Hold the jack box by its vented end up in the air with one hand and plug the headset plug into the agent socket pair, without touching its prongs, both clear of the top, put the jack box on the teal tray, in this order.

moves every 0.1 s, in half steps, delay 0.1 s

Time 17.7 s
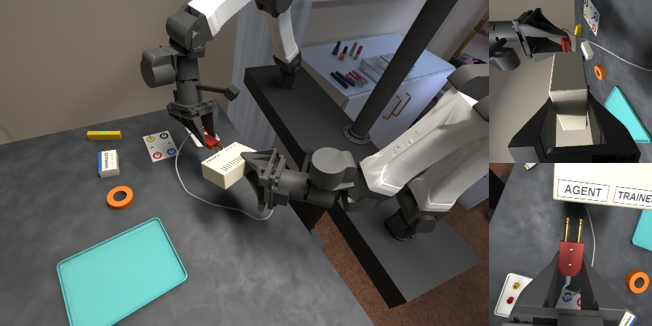C550 R491618364517593469432488427029 L507613345409526532518595475040

hold
hold
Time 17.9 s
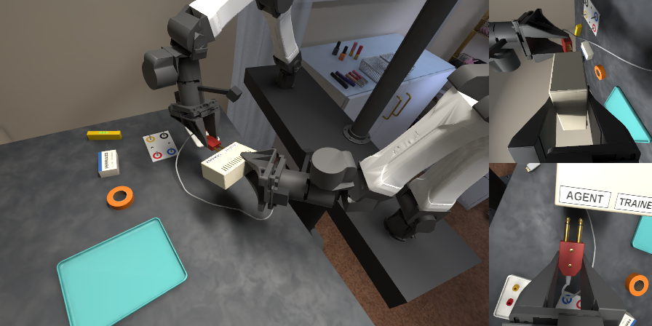C550 R491618364517593469433488427029 L507613345409526532518595475040

R507486495493498494500
R508496499492494486500
R509500496487494479500
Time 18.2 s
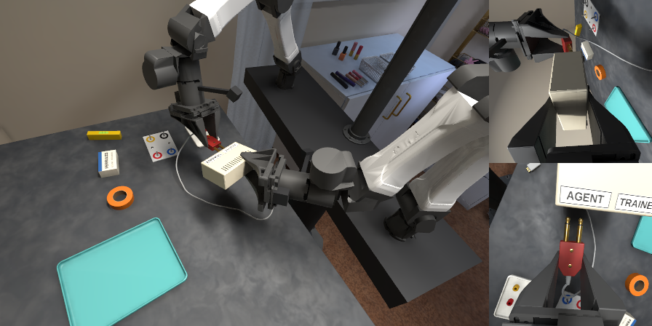C550 R491618364517593469433488427029 L507613345409526532518595475040

R510502494485492474500
R504506490483494470500
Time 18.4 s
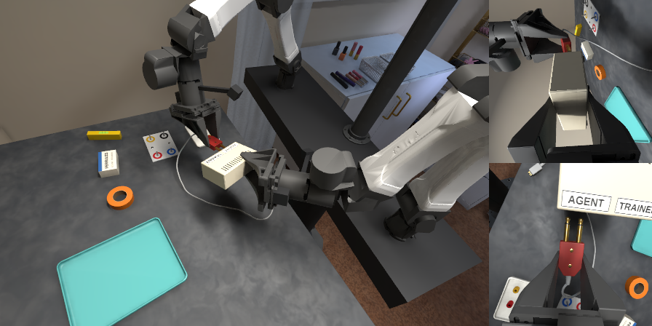C550 R492618364520592467433489426029 L507613345409526532518595475040

R503508490483496470500
R502506488484498472500
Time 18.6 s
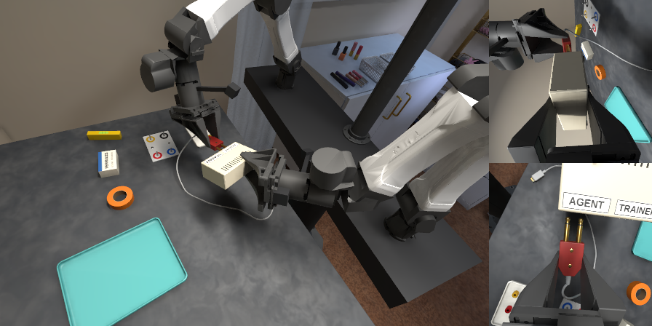C550 R492619364526590465434490426029 L507613345409526532518595475040

R503506490486498476500
R499506492
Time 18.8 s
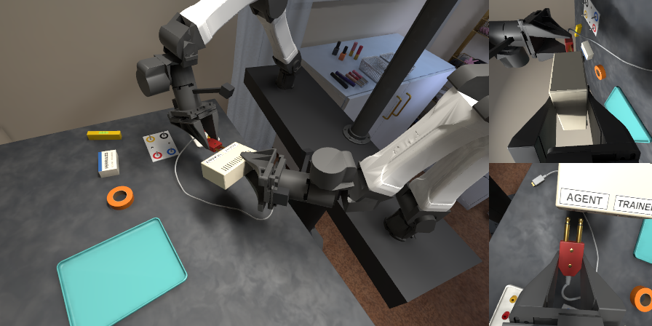C550 R492620363531588463433492426029 L507613345409526532518595475040

R493508494
R492506497494500491500
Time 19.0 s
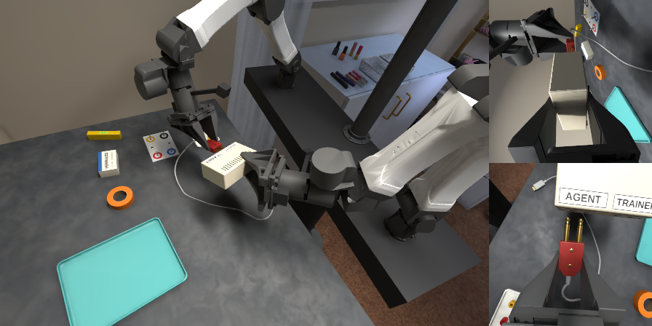C550 R492620363535585461433494426029 L507613345409526532518595475040

hold
hold
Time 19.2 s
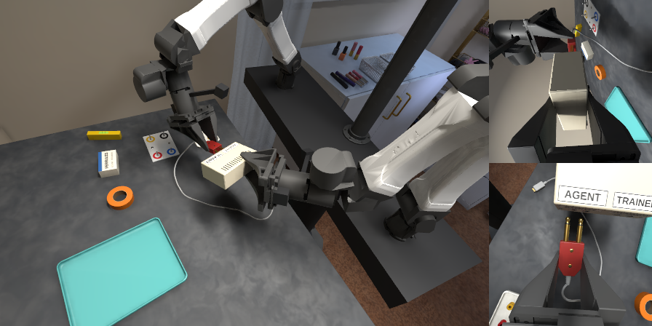C550 R492621363536585461433494426029 L507613345409526532518595475040

hold
R504494488
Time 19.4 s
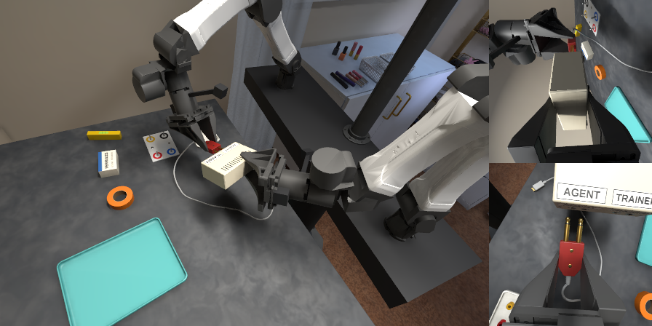C550 R492621363536584460433494426029 L507613345409526532518595475040

R508492482497500497500
R509490479
R509490479
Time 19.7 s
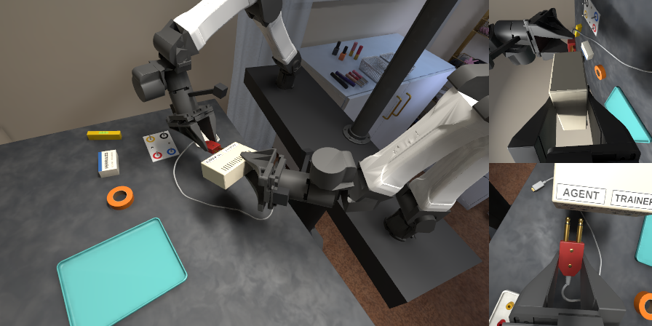C550 R492621362536584460433494426029 L507613345409526532518595475040

R509488479497500497500
R509488479
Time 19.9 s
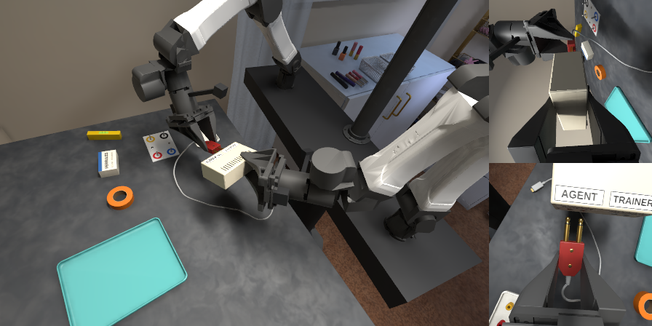C550 R492621362536584460433494426029 L507613345409526532518595475040

R509488479
R511490478497498497500
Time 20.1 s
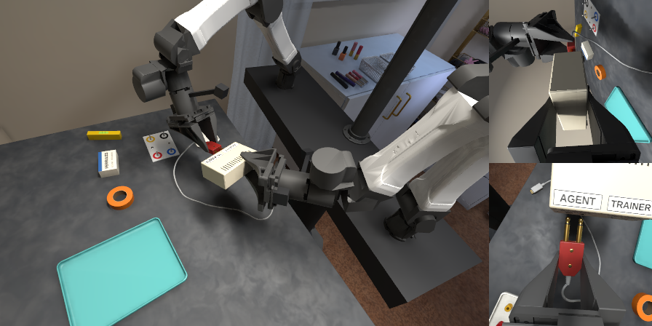C550 R493620361536584460433493426029 L507613345409526532518595475040

R516490476497498497500
R518492475
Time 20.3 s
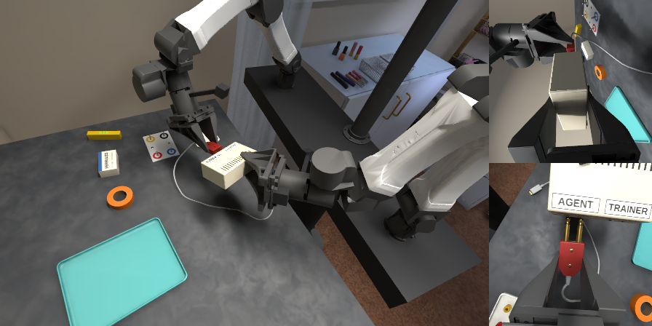C550 R493619360536584460434493426029 L507613345409526532518595475040

R519492477497498497500
hold
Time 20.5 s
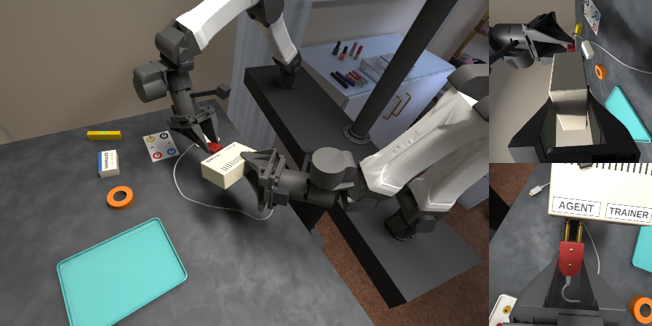C550 R494619359536584460434493425029 L507613345409525532517595475040

hold
R514484481496500502500 L480454508504502520500
R517476478495500504500 L480454510503504518500
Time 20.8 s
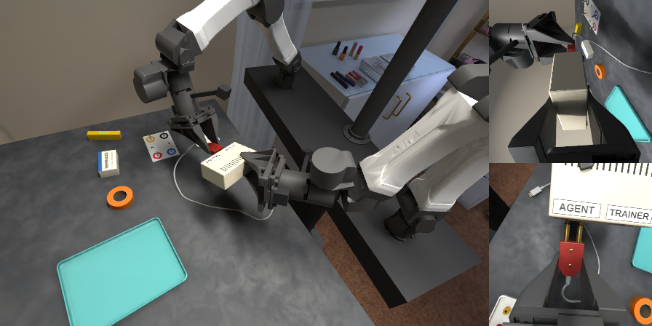C550 R494619359536584460434493425029 L507613345409525532518595475040

R533462469493498503500 L480456515
R549448461488496498500 L482454520503506518500
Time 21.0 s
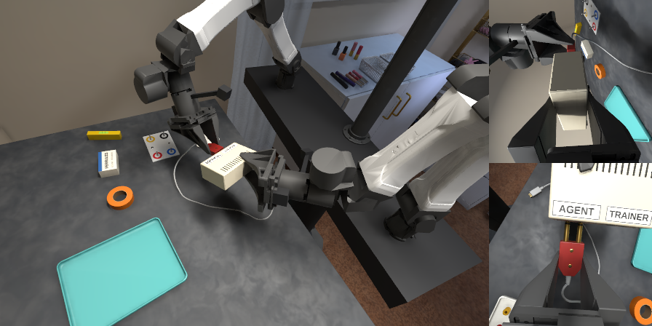C550 R494619359535585460434493425029 L507613345409526532518595475040

R558438457483494496500 L481454523503508518500
R570430454479492491500 L483454526503510518500
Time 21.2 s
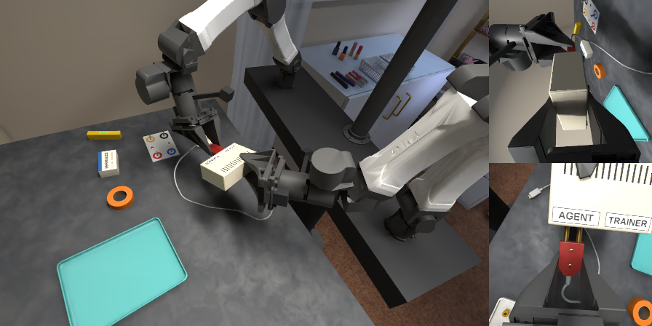C550 R495619358534585461434492425029 L507613345409526531518595475040

R588416445472486483500 L485456532505514517500
R610400436464480476500 L486456540505516517500
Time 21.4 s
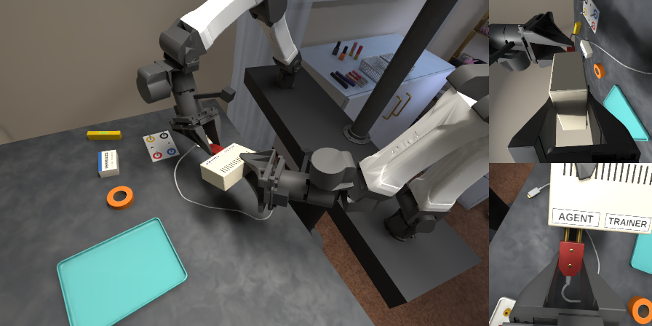C550 R495619357533586461433492426029 L507613345409526531518595475040

R629384426457476468500 L487458547504518516500
R645368421452474461500 L489460552506520515500
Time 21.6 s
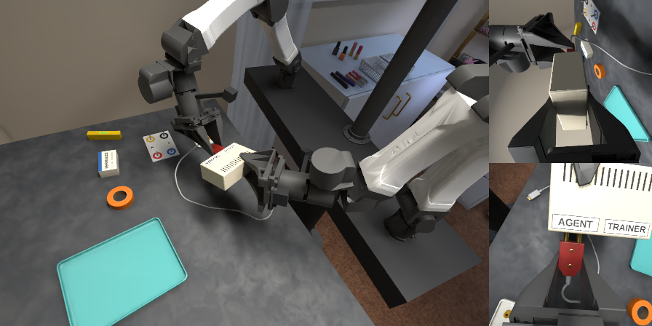C550 R497618357534586461434492426029 L507613345409526532518595475040

R658356416447470455500 L490460556506522515500
R673344410444468452500 L490462560506524515500
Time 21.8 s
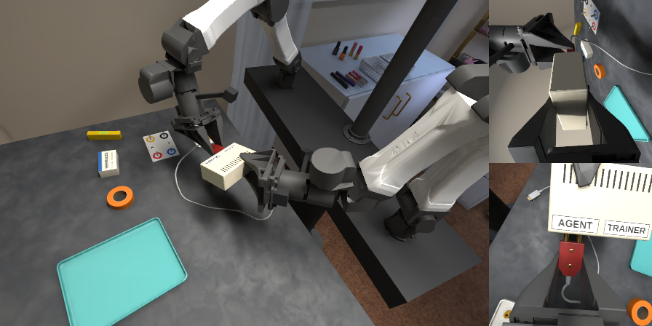C550 R497618356534585460434492426029 L507613345409526532518595475040

R686336405440466449500 L491462562
R697326400437462446500 L492462566505526513500
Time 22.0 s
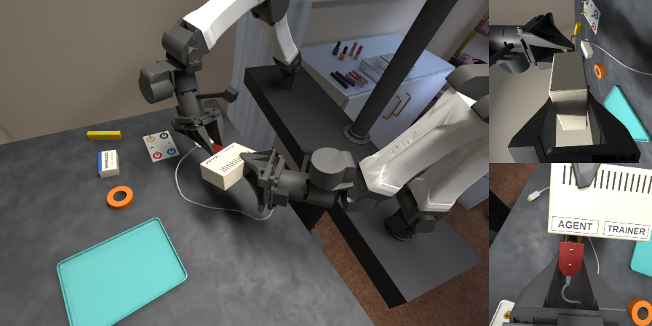C550 R498617356534585460434492426029 L507613345409526532518595475040

R703320400434460445500 L491462568
R697318407434462443500 L491462568505526513500
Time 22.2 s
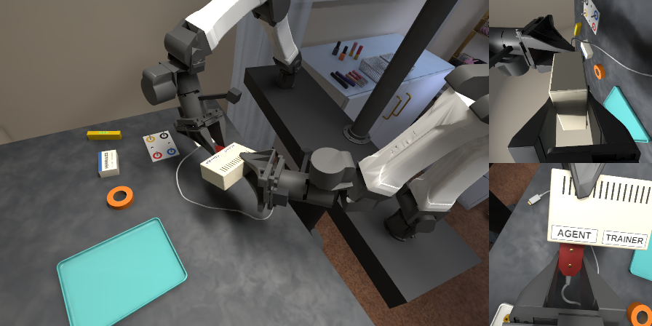C550 R500617354535585460435492425029 L507613345409526532518595475040

R696318409433460441500
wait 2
R679334414437464446500 L490458560506524515500
R658352421442468452500 L487458553506522515500
R622382435453474465500 L485456543505516517500
R585414450465482478500 L484454530503512518500
R543444474479490491500 L482452518504506520500
R507472495490496502500 L481450506502502521500
R485488511497500510500 L480448499502500521500
R470500521503504514500 L480448493502498521500
R469500524503504514500 L480448493
R470500521
hold
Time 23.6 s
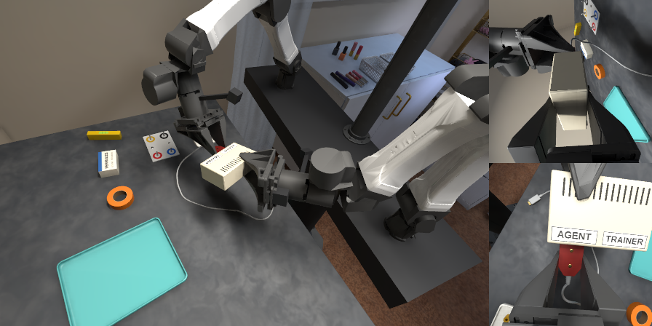C550 R497618356533586461433492426029 L507613344408526531518595475040

hold
R481490512502502510500
R488482507499500507510
R497472503497498503509 L480448499
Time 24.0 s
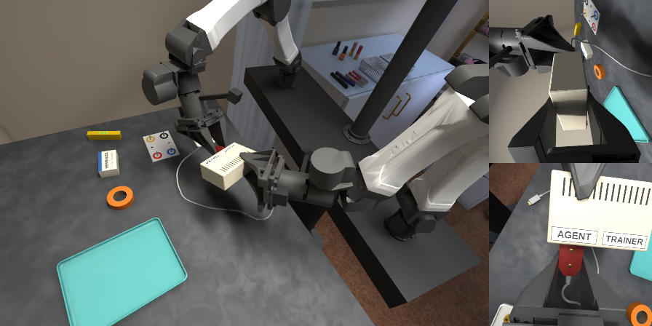C550 R497618356533586461433492426029 L507613344408526531518595475040

R506464504494496500517
R505454513495494498500 L481448501
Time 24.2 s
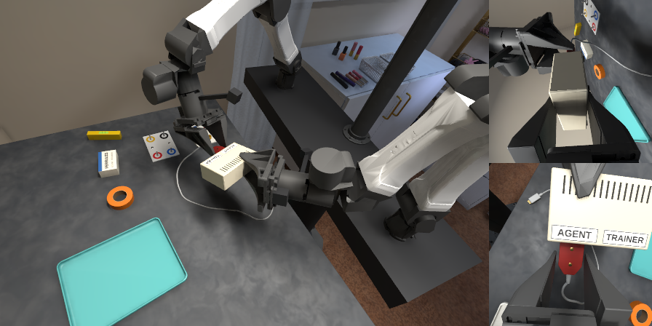C550 R497618356533586461433492426039 L506613344408526531518595475040

R495444524 L482450503502502521500
R472430537493498499500 L483460500500502517500
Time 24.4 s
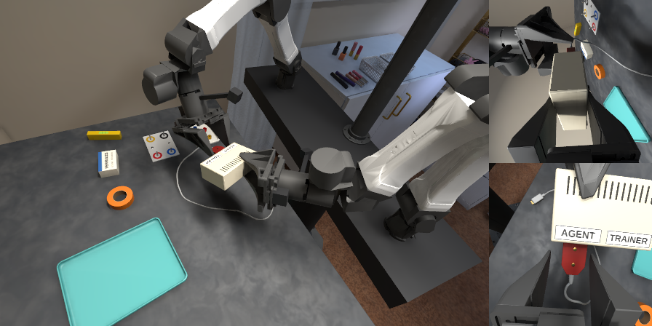C550 R498618357534586463434494425053 L507613344408526531518595475040

R449420549490506502500 L487474499498506512500
R429424564491514504500 L487482499499510509500
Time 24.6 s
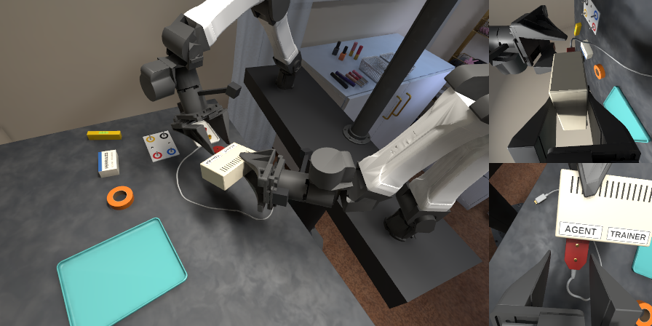C550 R496615359535586463434494425053 L507613344408526531518595475040

R420434574491522504500 L483492496502516504500
R418442579491526506500 L469498482504520498500
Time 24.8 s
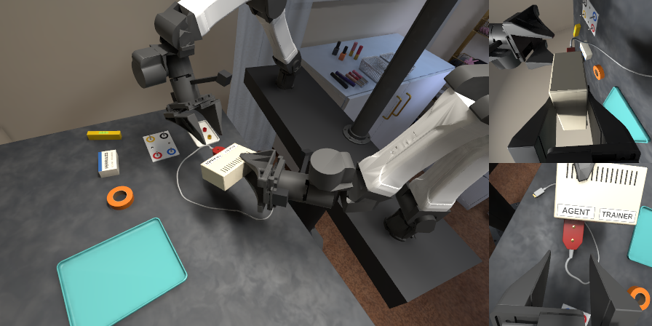C550 R490612364533586460431493428053 L507614344409527532519595475040

R421450577493528505500 L454498467506522498500
R436458565493524503500 L436496448506522498500
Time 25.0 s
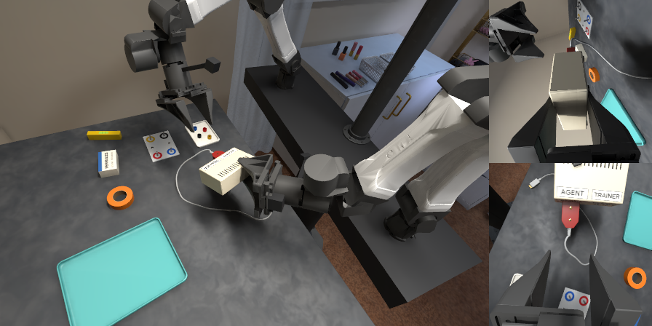C550 R483609370528586457426492434053 L506617343411530535522594475040

R457466552494518502500 L423498434507522497500
R479476532496510500500 L418502426507520495500
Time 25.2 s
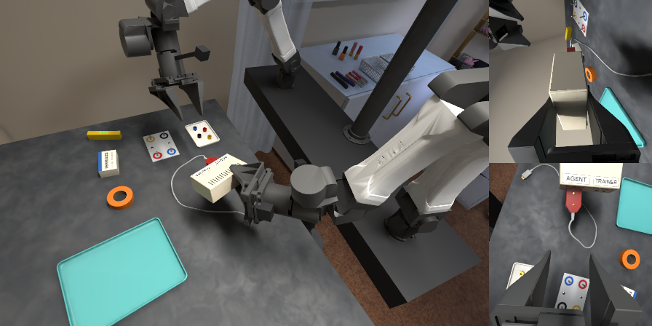C550 R477607375524586454421490439053 L501618338413532538524594476040

L417506424508520493500
L421510422508518493500
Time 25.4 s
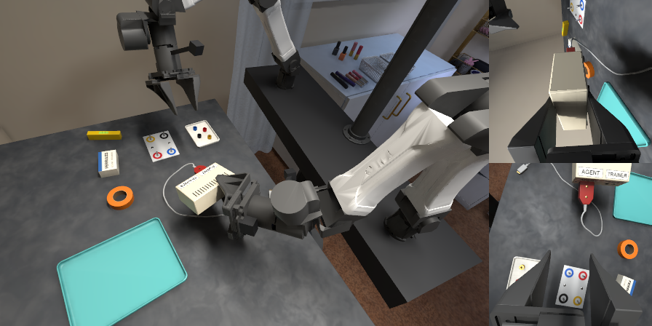C550 R475607378522586454419489442053 L494619331415534540526594477040

L424516425510520492500
L426522424510518492500
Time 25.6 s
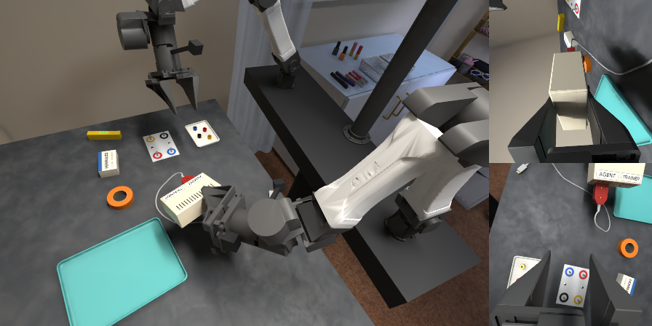C550 R474607378522586454419490442053 L487621324417536542529593477040

L429526425511518489500
L432528428511518489500
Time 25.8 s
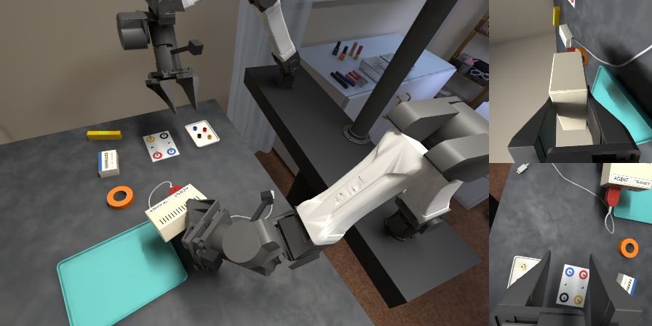C550 R474607378522586454419490442053 L481624318419538544531593478040

L432528428511518489500
L430524429
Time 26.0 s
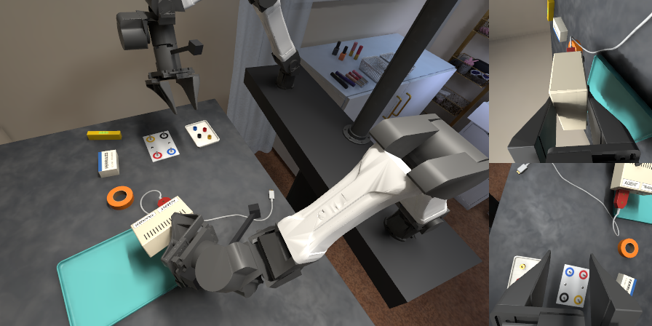C550 R474607378522586454419490442053 L475627311421540546534592479040

L431520431507514497500
L436508438504510505500
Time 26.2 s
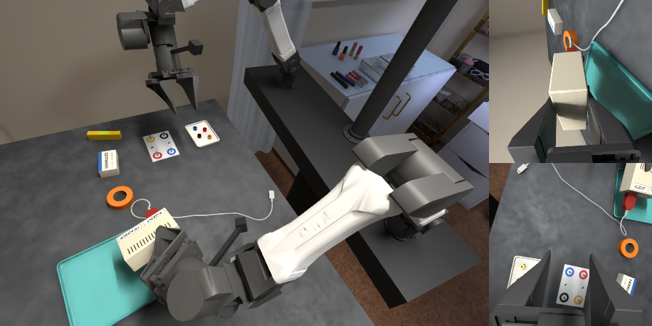C550 R474607378522586454419490442053 L468629305423541548535591479040

L445496449501508513500
L461484468
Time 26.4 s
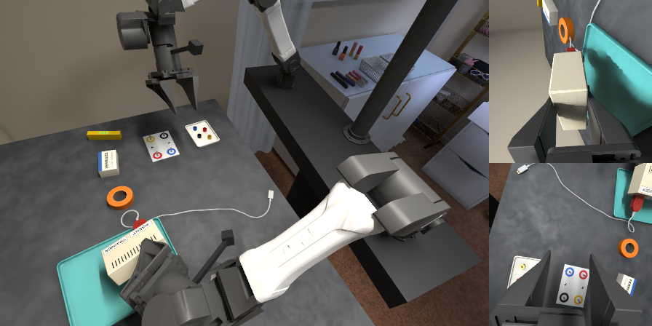C550 R474607378522586454419490442053 L463632300423541549536591479040

hold
hold
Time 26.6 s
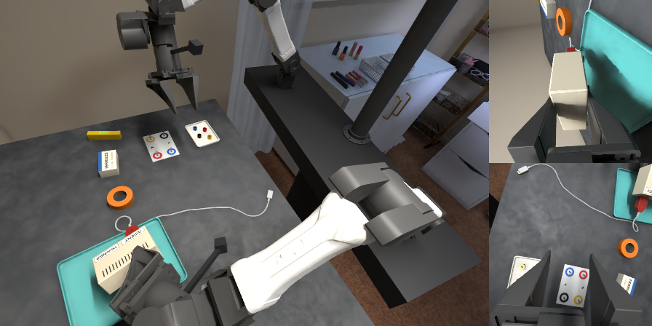C550 R474607378522586454419490442053 L460632297423541548535591479040

hold
hold
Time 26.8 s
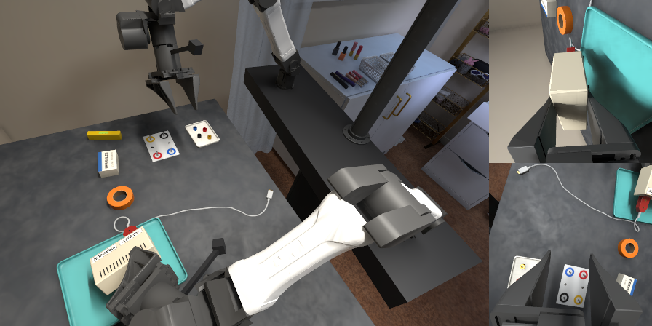C550 R474607378522586454419490442053 L460632297423540549535591479040

L494490511502510506500
L494502522503512501500
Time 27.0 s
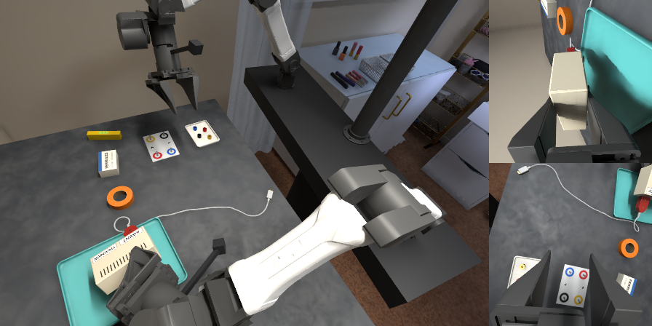C550 R474607378522586454419490442053 L460632297423541549535591479040

L491516525503514497500
L490526523504512494505
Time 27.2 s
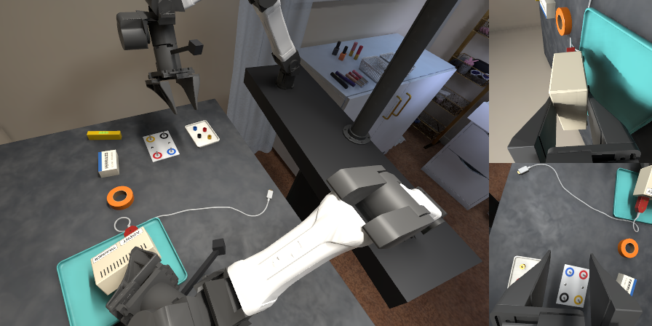C550 R474607378522586454419490442053 L460633298424541550536591479040

L486532519501510491500
L486532514495506489510
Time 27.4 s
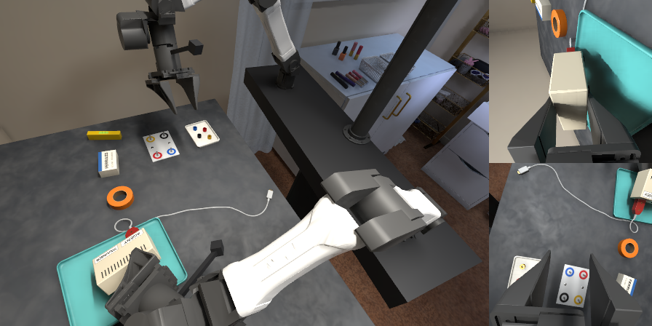C550 R474607378522586454419490442053 L459636299426544551538590479040

L490530508491502484508
L500536504488500477505
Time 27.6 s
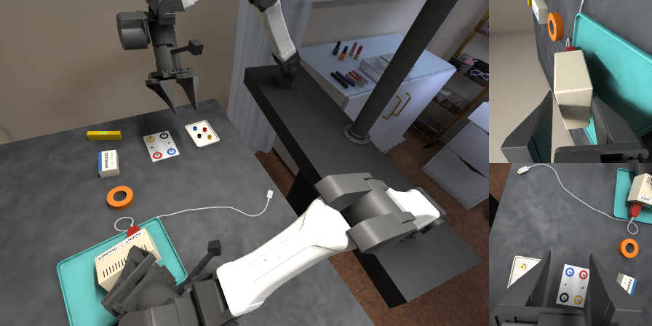C550 R474607378522586454419490442053 L458638300428545552540589478050

L509542505485498469500
L516548507482500460513
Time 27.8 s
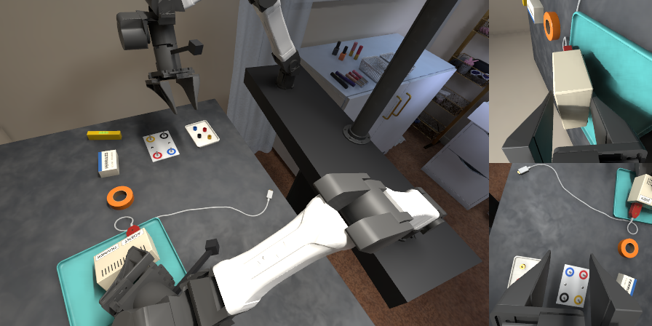C550 R474607378522586454419490442053 L458638300429549551543587476055

L521550509480500456500
L524546512479502453506
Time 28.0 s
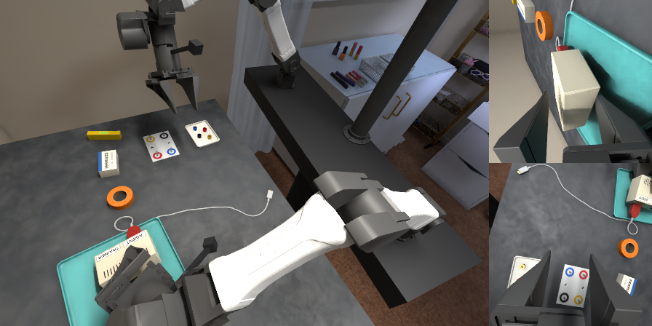C550 R474607378522586454419490442053 L458640300433556548549583473061

L529544514480502452500
L528538515480502452506
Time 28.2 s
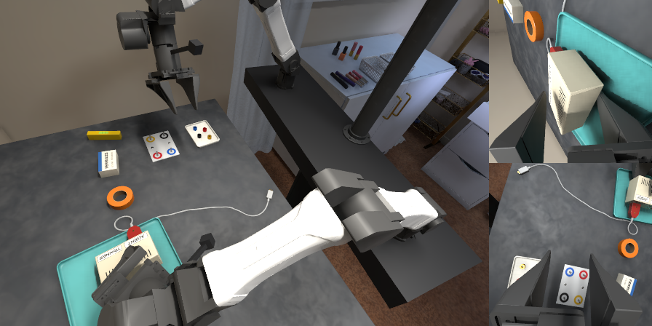C550 R474607378522586454419490442053 L458642300438564545556576469067

L516528513480504461500
L503518507481504473500
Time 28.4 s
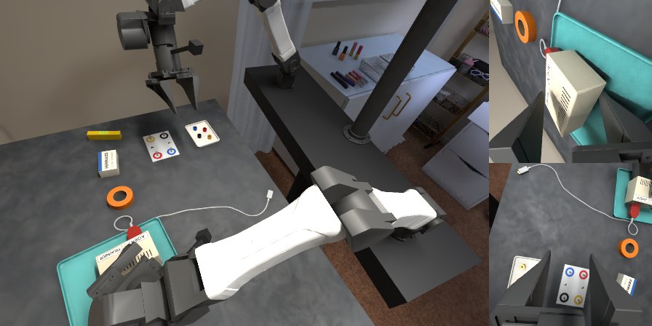C550 R474607378522586454419490442053 L459644301445572543563569465073

L490496491483502494500
L486476477486502508500
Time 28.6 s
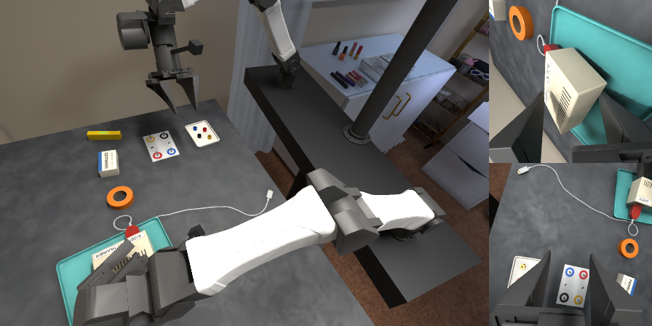C550 R474607378522586454419490442053 L458644300449576539566564461073

L489470472492502516500
L489456468494502522500
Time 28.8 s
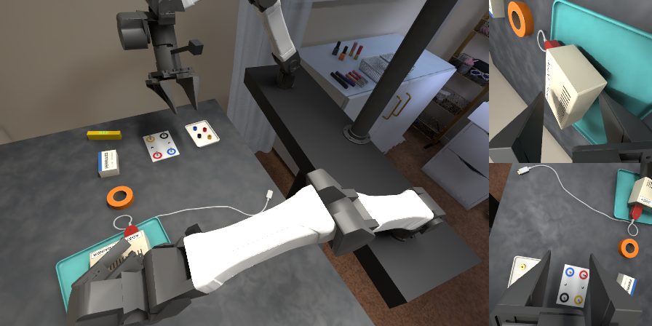C550 R474607378522586454419490442053 L458645300450578538567563460073

L496440469496502523500
L511444469498502516500
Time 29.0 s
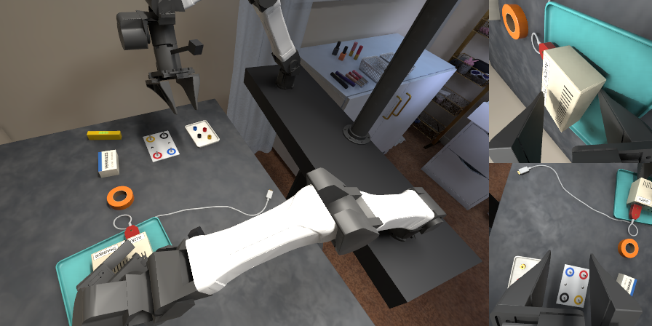C550 R474607378522586454419490442053 L458645298448577537565564459073

L518448475500500511500
L518456480500500506500
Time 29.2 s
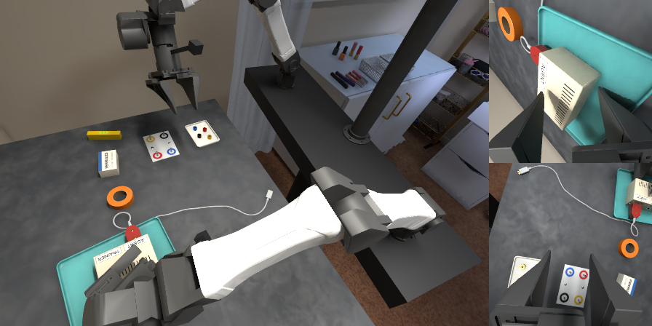C550 R474607378522586454419490442053 L460643296447576537564565459073

L512464487
hold
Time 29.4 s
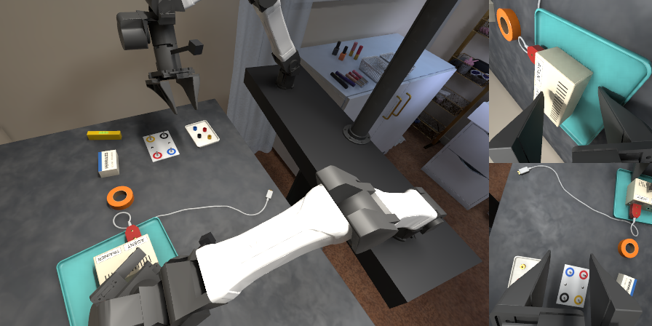C550 R475607378522586454419490442053 L461642295446576536564565460073

hold
hold
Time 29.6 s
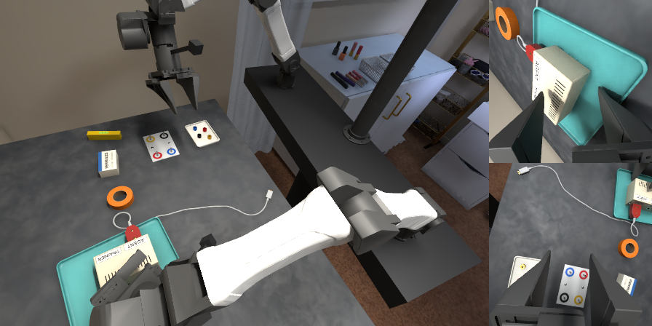C550 R475607378523586454419490442053 L462643294447576537565565460073

L514464497503504501500
L533460495504506498500
L553440487505506496500
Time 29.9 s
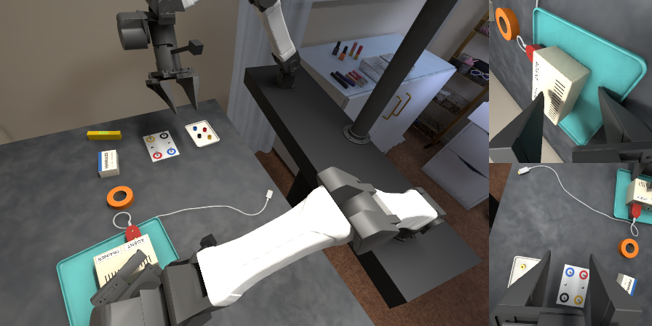C550 R475607378523586454419490442053 L463643294447576537565565460073

L568416477505506496500
L571394467504504498500
